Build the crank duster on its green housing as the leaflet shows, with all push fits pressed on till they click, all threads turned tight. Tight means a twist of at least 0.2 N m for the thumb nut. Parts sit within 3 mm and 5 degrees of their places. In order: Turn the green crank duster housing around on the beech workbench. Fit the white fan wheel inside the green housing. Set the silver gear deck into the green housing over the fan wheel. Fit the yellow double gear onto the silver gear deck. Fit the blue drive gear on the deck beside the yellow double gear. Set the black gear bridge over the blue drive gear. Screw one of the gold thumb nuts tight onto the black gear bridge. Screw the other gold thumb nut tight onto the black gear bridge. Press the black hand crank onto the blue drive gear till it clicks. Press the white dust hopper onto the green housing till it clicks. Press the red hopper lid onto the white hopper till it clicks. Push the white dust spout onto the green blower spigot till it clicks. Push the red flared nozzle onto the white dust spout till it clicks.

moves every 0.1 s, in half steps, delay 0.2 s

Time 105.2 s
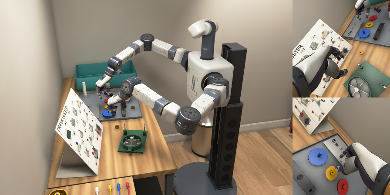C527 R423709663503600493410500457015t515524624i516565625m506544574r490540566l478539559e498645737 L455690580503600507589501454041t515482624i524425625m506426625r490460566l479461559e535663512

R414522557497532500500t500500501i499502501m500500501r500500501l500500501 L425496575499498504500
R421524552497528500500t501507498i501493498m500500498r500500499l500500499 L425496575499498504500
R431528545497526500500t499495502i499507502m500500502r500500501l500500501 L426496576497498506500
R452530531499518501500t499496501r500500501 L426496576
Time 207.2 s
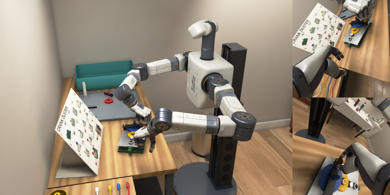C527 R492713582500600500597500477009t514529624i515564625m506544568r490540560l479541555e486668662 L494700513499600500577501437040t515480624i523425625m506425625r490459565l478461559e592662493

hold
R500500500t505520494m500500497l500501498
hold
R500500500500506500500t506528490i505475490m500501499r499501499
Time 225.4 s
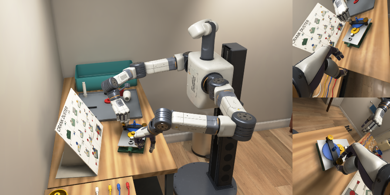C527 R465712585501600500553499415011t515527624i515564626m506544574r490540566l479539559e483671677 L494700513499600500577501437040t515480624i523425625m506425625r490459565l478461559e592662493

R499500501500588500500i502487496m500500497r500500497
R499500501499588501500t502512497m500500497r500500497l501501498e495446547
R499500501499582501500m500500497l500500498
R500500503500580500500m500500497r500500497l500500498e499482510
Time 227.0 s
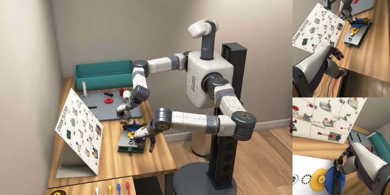C527 R465712585499600499423500564011t514528624i515563625m506545562r490542556l478541551e490660652 L494700513500600500577500437040t515480624i523425625m506425625r490459565l478461559e592661493

Rt500497500i499502500r500499501
R500500500500496500500t501495500i500504500
R500500500500476500500i500503500
R500500500500460500500t500498500
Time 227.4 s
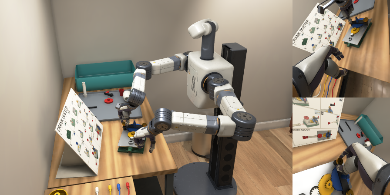C527 R465712585499600500436500577015t514525624i515567626m506545562r490541557l478541551e492660647 L494700513500600500577500437040t515480624i523425625m506425625r490459565l478461559e592662493

R500500500500434500500i500502500m500499505r500499502l500499504
R500500500500408500500t500501500m500499506r500499506l500499503e467476576
R501500501501394499500m500500507l501498506e465488596
R501500501501390499500l501499504e468510602
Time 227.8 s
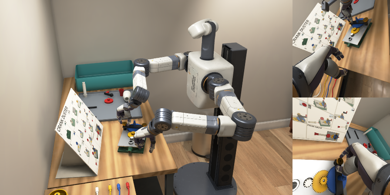C527 R465712585499600500408499539018t514523624i515569626m506544566r490540559l478540554e487657658 L494700513499600500577501437040t515480624i523425625m506425625r490459565l478461559e592662493

R500500500499390499500m500501504r500500502l500500503
R499500501499390499500m500500502r500500502l500500502
R499500501499394499500m500500502r500500502e488510587 Le500502500
R500500500499396499500m500500502r500500502
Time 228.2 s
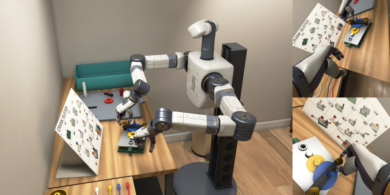C527 R465712585500600501408500460018t514524624i515570626m506545571r490540564l478540558e482659678 L494700513499600500577501437040t515480624i523425625m506425625r490459565l478461559e592662493

R499498499497404500500r500500502l501500501
R497500500497412500500
R497500500499418499500m500499501
R499500499499418499500
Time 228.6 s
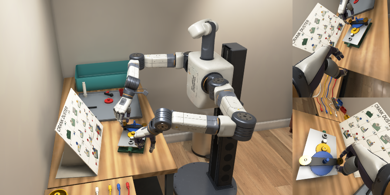C527 R465712585499600500457500410018t514524624i515570626m506545573r490540566l479539559e481662690 L494700513499600500577501437040t515480624i523425625m506425625r490459565l478461559e592662493

R499500499499418499500m500499501
R499502499500416500500
R499502499500408500500
R500500500500406500500t501504500i500495500
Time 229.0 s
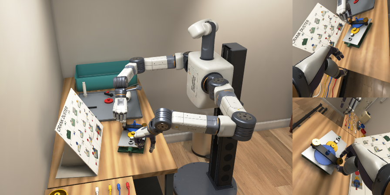C527 R465712585500600500516500401017t514524624i515570626m506543574r490540566l479539560e482669686 L494700513500600500577500437040t515480624i523425625m506425625r490459565l478461559e592662493

R501500499500430500500e509500435
R501500499500460500500i500495500
R501500501499482501500t500499500i500494500
Ri500496500
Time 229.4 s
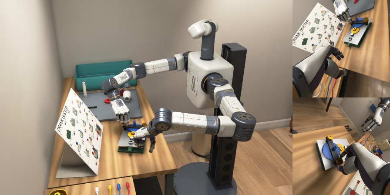C527 R465712585501600500562499422013t515527624i515566626m506543574r490540566l479539560e483671673 L494701513500600500577500437040t515480624i523425625m506425625r490459565l478461559e592662493

R499500501t500504499i500495498r500500499
Rt500510498i501491497m500500497r500500497l500500498
Rt501511497i502489496
R499500501501506501500t501510498i502488497m500500497r500500497l501500497
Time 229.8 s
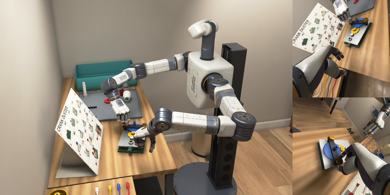C527 R465712585500600499564499423011t515527624i515564625m506543574r490540565l479539559e483671673 L495700513499600500577501437040t515480624i523425625m506425625r490459565l478461559e592662493

R500500500500514500500t500508498i501490497m500500497r500500497
R500500500500528500500t500504500i500494499m500500497r500500497l501500498
R499500501500544500500m500500497r500500497l500500498e492494541
R499500501500566500500t501505499m500500497l500500498e491480563
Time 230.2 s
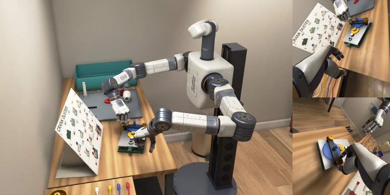C527 R465712585500600500556500417011t515528624i515564625m506544569r490540562l479539556e483671676 L494700513499600500577501437040t515480624i523425625m506425625r490459565l478461559e592662493

R499500501500582500500t501506499i501492498m500500497r500501498
R499500501500588500500t501507498i501491497m500500497r500501498l500501498e495458555
R499500501500584500500t501508498i501489497
R499500501500580500500t501510497i502488496m500501498r500501498l500501498
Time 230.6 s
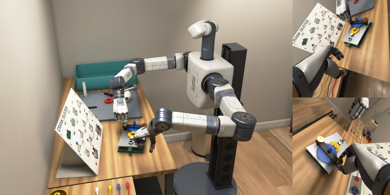C527 R465712585500600500504500400011t515528624i515564626m507544566r490541559l479540554e482665688 L494700513499600500577501437040t515480624i523425625m506425625r490459565l478461559e592662493

R500500500500582500500t501511497i502486496m500501498e499498504
R500500500499586501500t501509498i502488497r499501498e501520487 Le500504500
R500500500499594501500t501510497i502487496r499501499l500501499
R500500500500602500500i502486496
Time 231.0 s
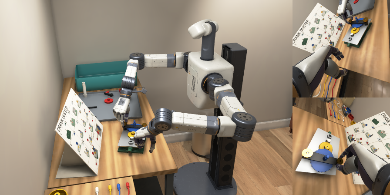C527 R465712585500600500446500416010t515529624i515564625m507545563r490542557l479541552e481663689 L495701513500600500577501437040t515480624i523425625m506425625r490459565l478461559e592663493

R500500500500608500500i502488496r500501499
R500500500500610500500t501511497i502487496e512492408
R500500500500612500500
R501500499501614499500
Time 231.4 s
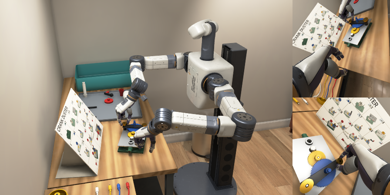C527 R465712585500600499403500477011t515528624i516564625m507545563r490543556l478542551e483662675 L494700513500600500577500437040t515480624i523425625m506425625r490459565l478461559e592662493

R501500499501612499500t502512497e533498397
R501500499503610500500e540482401 Le500500500
R501498499503596500500t502507498i501493498e541486415
R501500499501564499500t500501500i500499500
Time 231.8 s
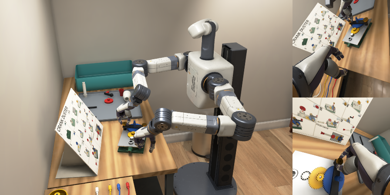C527 R465712585499600500417500556011t515528624i515563625m507545563r490543556l478542551e489661654 L494700513500600500577500437040t515480624i523425625m506425625r490459565l478461559e592662493

R501500499500532500500t500498500i500502500
R501500501500506500500t500496500i500503500e503492494 Le499500499
R501500501500486500500
R500500500500468500500t500499500
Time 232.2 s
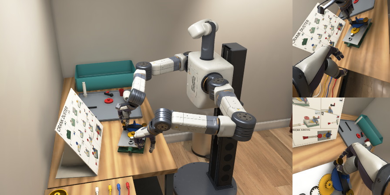C527 R465712585499600500437499578014t514526624i515566626m507545563r490543556l478542551e493660647 L494700513500600500577500437040t515480624i523425625m506425625r490459565l478461559e592662493

R500500500500448500500i500502500m500499504r500500503l500499501
R499500501501420499500t501500500i500502500m500499507r500499504l501498505
R499500501500398497500m500498507r500498507l500499504
R500500500499390499500m500500506l500499503e465502599
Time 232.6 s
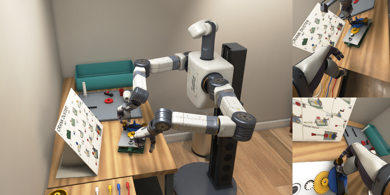C527 R465712585499600500412499548016t514525624i515569625m507544567r490542558l478540553e488658655 L494700513499600500577501437040t515480624i523425625m506425625r490459565l478461559e592662493

R500500500499390499500m500500504r500501503l500500502
R500500500500390500500t500499501r500500502
R500500500500390500500m500500502r500500502l501500502
R500500500499394499500e490512581 Le499500499
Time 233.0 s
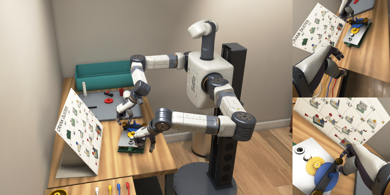C527 R465712585500600501405500469017t515524624i515570625m507543573r490541563l478540557e483659676 L494700513499600500577501437040t515480624i523425625m506425625r490459565l478461559e592662493

R500500500497402497500r500500502l500500502
R497498500496408499500r500499501
R499500499499414499500
R499500499499420499500
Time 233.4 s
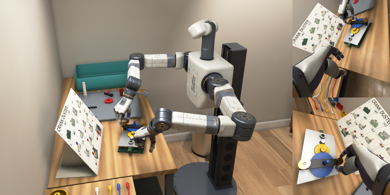C527 R465712585500600500451500413018t515523625i515570625m507543574r490541566l478540559e481662689 L494700513499600500577501437040t515480624i523425625m506425625r490459565l478461559e592662493

R499500499499418499500l501499501
R499500499499416499500
R499500499500412500500
R500502500500406500500
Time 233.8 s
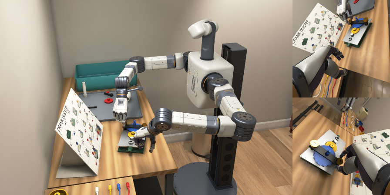C527 R465712585501600500509500400018t515523625i515570625m507543574r490540566l479539560e482669687 L494700513499600500577500437040t515480624i523425625m506425625r490459565l478461559e592662493

R501500499499416501500t500506500i500495500e509504429
R501500499499444501500
R499498501500476500500t500506500i500495500
R500500503500500500500t500501500i500495500
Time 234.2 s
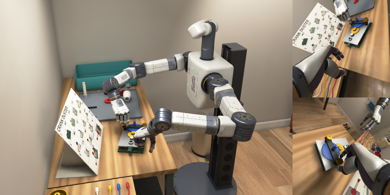C527 R465712585500600500561499421013t515527625i515566626m507543574r490540566l479539560e483671674 L494701513500600500577500437040t515480624i523425625m506425625r490459565l478461559e592662493

R500500500500518500500t500504499i500497499
R500502500501534501500t501508498i501492498m500501499r500501499l500500499
R499502501501554501500t501514496i502488496m500500497r500500497l500500497
R499500501500574500500t502514496i502487496l501500497e491474565
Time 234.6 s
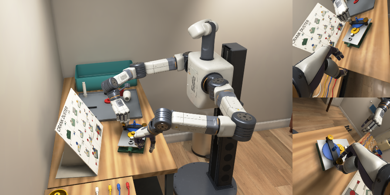C527 R465712585500600500552500415011t515528625i515565626m507543574r490540566l479539560e483671677 L494700513499600500577501437040t515480624i523425625m506425625r490459565l478461559e592662493

R500500500500586500500t502514496i502486496m500500497r500500497
R500498500499586501500i501487496m500500497r500500497l501501497e496448548
R500500500499582501500m500500497
R500500500499582499500m500500497r500500497l500500498e499480510
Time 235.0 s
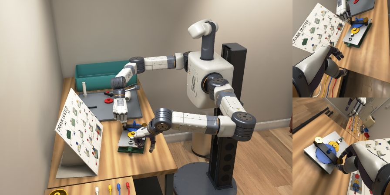C527 R465712585500600500497500400009t514529624i516564625m507544570r490540562l479539556e481664689 L494700513499600500577501437040t515480624i523425625m506425625r490459565l478461559e592662493

R500500500499584499500t503514496m500500497r500500497l500500498e500516494 Le499500501
R500500500500588500500
R500500500500596500500m500500497r500501498l500501498
R500498500500606500500
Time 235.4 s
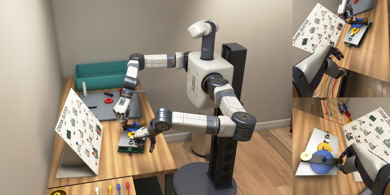C527 R465712585500600500440500420009t514530624i515565625m507543566r490540559l479540553e481662688 L494700513500600500577500437040t515480624i523425625m506425625r490459565l478461559e592662493

R499498499500612500500
R499500499500612500500m500501498r499501499l500501499
R500500500503614500500e523500396
R500498500503612500500
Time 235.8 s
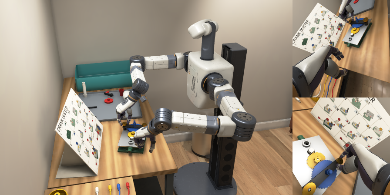C527 R465712585500600499401500487010t515529624i515564625m507544564r490541557l479541552e483662673 L494700513500600500577500437040t515480624i523425625m506425625r490459565l478461559e592662493

R500498500503612500500r500501499l500501499e536492397
R500500500501610499500t502512497i502489497e542484405 Le500500500
R500498500500584500500t501505499i501495499
R500500500500548500500t500499500i500501500r500499501l500499501e521498460 Le500504500
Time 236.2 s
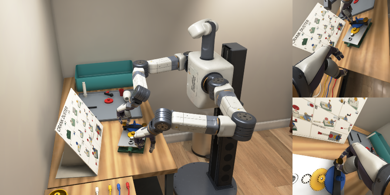C527 R465712585500600500423500563010t514529624i515564625m507545563r490542556l478542551e490661652 L494700513500600500577500437040t515480624i523425625m506425625r490459565l478461559e592662493

R500500500500516500500t501497500i500503500
R500500500500496500500t501496500i500504500
R500500500500476500500
R500500500500460500500m500499503r500500502l501500501
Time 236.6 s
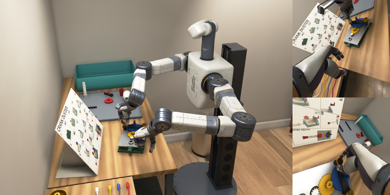C527 R465712585500600500436500577015t515526624i515567625m507545563r490541557l478541552e493660647 L494700513500600500577500437040t515480624i523425625m506425625r490459565l478461559e592662493

R500500500500432500500t500499500i500501500m500499506r500500504
R500500500500406500500r500499503l501498505e466476580
R501500501500394500500m499500506r500501504l500499504e465488593
R501500501500390500500m499500506r500500504e468510602
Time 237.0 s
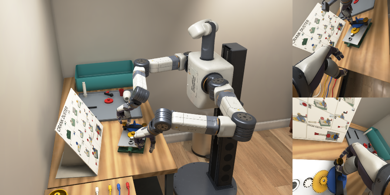C527 R465712585499600500408499539017t515524624i515569625m507543568r490541560l479540554e487657658 L494700513499600500577501437040t515480624i523425625m506425625r490459565l478461559e592662493

R500502500500390497500l500500502
R499500501499390499500
R500498500499392499500r500500502l500500502e489506588
R500500500499396499500
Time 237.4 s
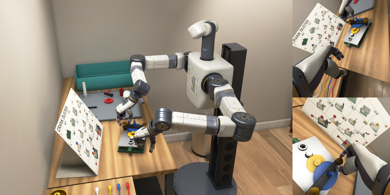C527 R465712585500600500408500460017t515524624i515570625m506543573r490541564l478539557e482660679 L494700513499600500577501437040t515480624i523425625m506425625r490459565l478461559e592663493

R499498499497404500500m500500501
R497500500497412500500l501500501
R497500500499418499500
R499500499499420499500
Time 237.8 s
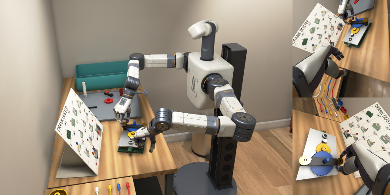C527 R465712585499600500458500409017t515524624i515570625m506543574r490541566l478540559e481662690 L494700513499600500577501437040t515480624i523425625m506425625r490459565l478461559e592663493

R499500499500418500500
R500502500500416500500
R500502500500408500500e505522439
R500500500500408500500t500505500i499495500
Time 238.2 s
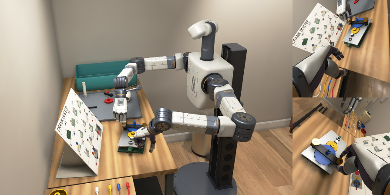C527 R465712585500600500517500401017t515524624i515570625m506543574r490541566l479540559e482670686 L494700513499600500577500437040t515480624i523425625m506425625r490459565l478461559e592663493

R501498499500430500500
R501500499500460500500t500505500i500495500
R500500500500482500500t500502500i501494500
Rt500501500i500498500
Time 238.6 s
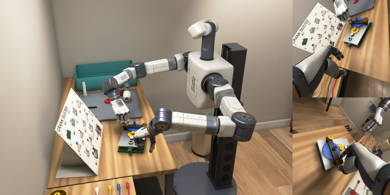C527 R465712585501600500562500422012t515527625i515566626m506543574r490541566l479540559e483671673 L494701513500600500577500437040t515480624i523425625m506425625r490459565l478461559e592662493

Rt501506498i501494498m500500499
Rt501511497i502490497m500500497r500500497l500500498
Rt501514496i502486496
R500500500500506500500m500500497r500500497l501500497
R500500500499514501500m500500497r500500497
R499500501500528500500m500500497r500500497l501500498
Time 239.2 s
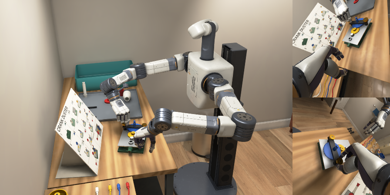C527 R465712585501600500564500423009t516529624i515564626m506543572r490541563l479540558e483671673 L494700513500600500577501437040t515480624i523425625m506425625r490459565l478461559e592662493

R499500501500544500500m500500497r500500497l500500498e492492544
R499500501500566500500
R499500501500582500500m500500497r500500497l500500498e491464563
R499500501500586500500
